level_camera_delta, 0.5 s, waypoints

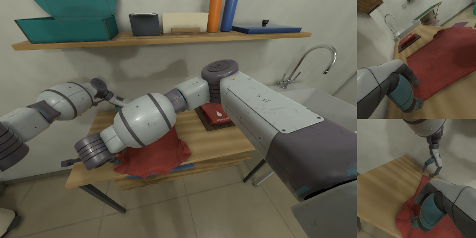R -285 525 300, 0 100 0, -21 0 98, 37, tips 22 31 152, 30 88 154, 6 89 154. L -339 544 605, 0 100 1, -98 0 -20, 39, tips 22 -28 153, 30 -88 154, 6 -87 154. Base. Camera 592, 0 68 73, 100 0 0

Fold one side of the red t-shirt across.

R497540499500500500505t499496501i500502501m500500501 L499526502501500494499t500500500i500500500m500500500 B500500500
